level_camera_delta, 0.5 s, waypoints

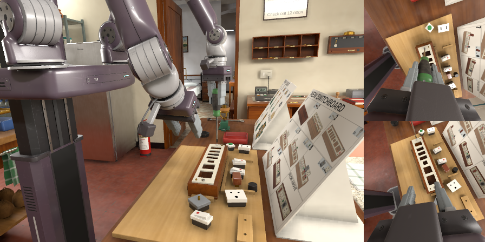R 8 160 551, 28 75 60, 90 1 -43, 47. L 122 136 831, 1 100 0, 71 0 -70, 30. Base. Camera 363, -1 24 97, 100 3 0

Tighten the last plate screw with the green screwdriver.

R500500500 L500499500500403500490 B500500500
